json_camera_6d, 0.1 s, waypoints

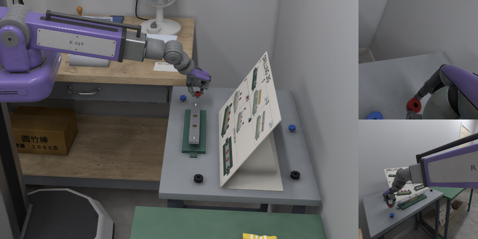R 72 -104 1831, -1 82 57, 90 -24 36, 3, tips 15 30 122, 16 64 123, 7 32 72, -8 28 66, -17 30 58. Base. Camera 1844, 1 -82 -57
{"arm": {"position": [0.072, -0.104, 1.831], "rotation": [-0.429, -0.516, 0.742, 0.903, -0.238, 0.357], "gripper": 0.003, "thumb": [0.015, 0.030, 0.122], "index": [0.016, 0.064, 0.123], "middle": [0.007, 0.032, 0.072], "ring": [-0.008, 0.028, 0.066], "little": [-0.017, 0.030, 0.058]}, "base": [0.000, 0.000, 0.000]}

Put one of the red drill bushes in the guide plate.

{"arm": {"position": [0.073, -0.107, 1.783], "rotation": [-0.321, -0.538, 0.779, 0.947, -0.176, 0.269], "gripper": 0.000, "thumb": [0.017, 0.047, 0.116], "index": [0.018, 0.048, 0.119], "middle": [0.007, 0.032, 0.071], "ring": [-0.008, 0.028, 0.065], "little": [-0.016, 0.031, 0.057]}, "base": [0.000, 0.000, 0.000]}
